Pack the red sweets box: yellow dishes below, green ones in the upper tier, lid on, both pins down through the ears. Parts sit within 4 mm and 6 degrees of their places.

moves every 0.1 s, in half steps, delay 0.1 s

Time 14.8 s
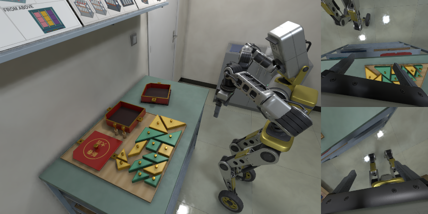C539 R623648483500600500564500576110e658604545 L579638417500600500436500423110e611597354

hold
R500494500 L500494500
R500482500e500482500 L500482500e500482500
R500464500e500464500 L500464500e500464500
R500452500e500454500 L500452500e500454500
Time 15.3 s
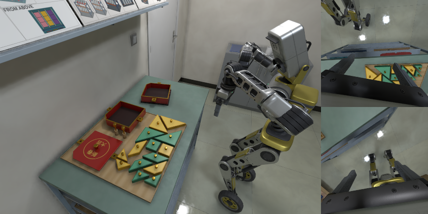C539 R623643483500600500564500576110e658600545 L579634417500600500436500423110e611593354

R500448500e500452498 L500448500e500454502
R500452500e500454498 L500452500e500456502
R500458500e500458500 L500458500e500458500
R500468500e498464502 L500468500e500462498
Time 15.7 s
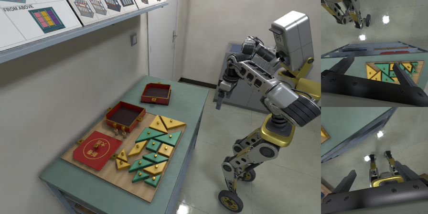C539 R623633483500600500564500576110e658591545 L579624416500600500436500423110e611583354

Re498478502 Le500476498
R500498500
L500500500
hold
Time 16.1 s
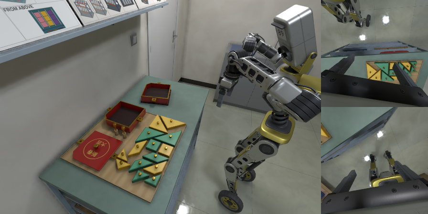C539 R623631483500600500564500576110e658588545 L579622417500600500436500423110e611580354

hold
E501500
E516500
E544501
E574501
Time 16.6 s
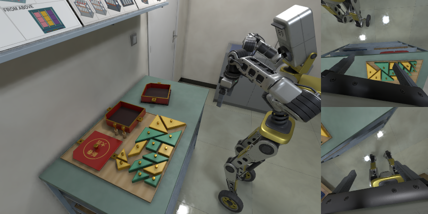C539 R623631483500600500564500576110e658588545 L579622417500600500436500423110e611580354

E591501
E586501
E561501
hold
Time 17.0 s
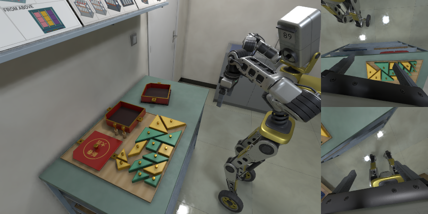C539 R623631483500600500564500576110e658588545 L579622416500600500436500423110e611580354

hold
hold
hold
hold
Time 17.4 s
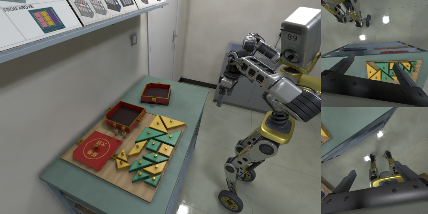C539 R623631483500600500564500576110e658588545 L579622417500600500436500423110e611580354

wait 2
B506500500
B519500500
B535500500
B549500500
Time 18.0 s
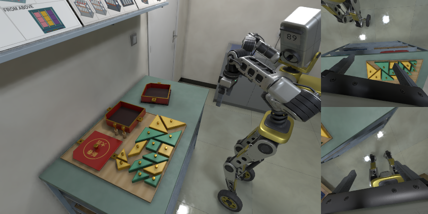C539 R620631486500600500564500576110e652588550 L576621419499600500436500423110e606580358

B556500500
B558500500
B554500500
B546500500
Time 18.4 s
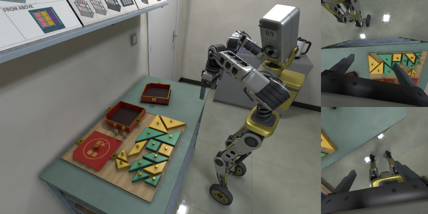C539 R601631502500600500564500576110e634588565 L557622435500600500436500423110e588580374

B533500500
B517500500
B504500498
B498500492
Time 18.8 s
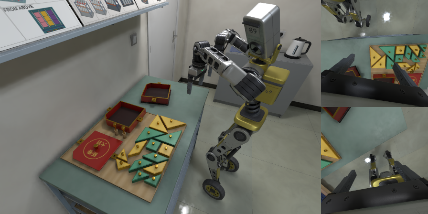C539 R591631510500600500564500576110e627588572 L547622443500600500436500423110e580580380

B498500484
B500500476
B501500468
L499500502 B501500460
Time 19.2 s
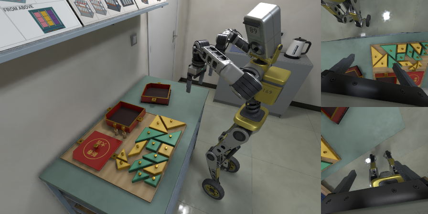C539 R594631512500600500569500573110e634588573 L546622448500600500432500427110e574580385

R502500501 B500500453
B500500446
B500500440
B501500434
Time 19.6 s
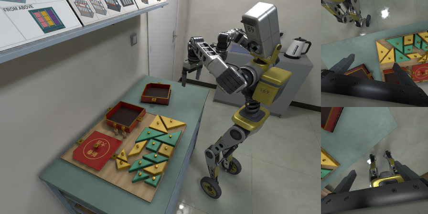C539 R601631521500600500578500562110e649588575 L544622464500600500422500438110e561580398

L500500502 B500500430
B500500426
B500500422
B500500419
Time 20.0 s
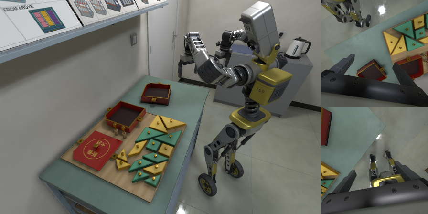C539 R611631531500600500590500544110e671588573 L544622488500600500410500456110e547580420

B500500417
B500500415
B500500415
B500500416
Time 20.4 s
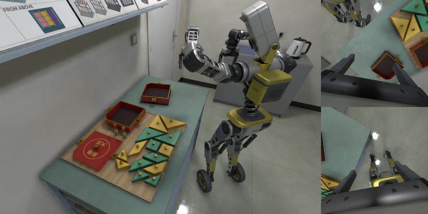C539 R627631539500600500598500520110e695588566 L551622515500600500402500479110e536580449

B500500417
B500500419
B500500421
B500500425
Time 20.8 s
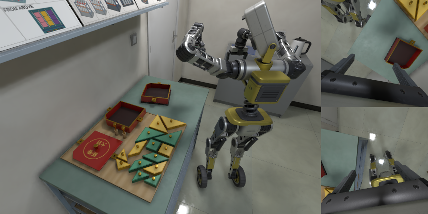C539 R643631544500600500600500496110e716588553 L563622538500600500400500504110e534580478

B500500429
B500500435
B500500440
B500500446
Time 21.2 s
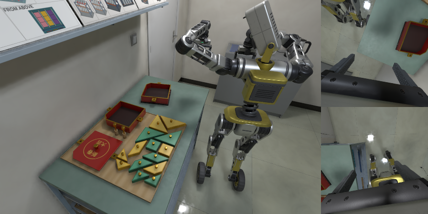C539 R658631544500600500597500476110e730588539 L578622555500600500403500524110e536580501

B500500453
L499500499 B500500460
B500500467
B500500475
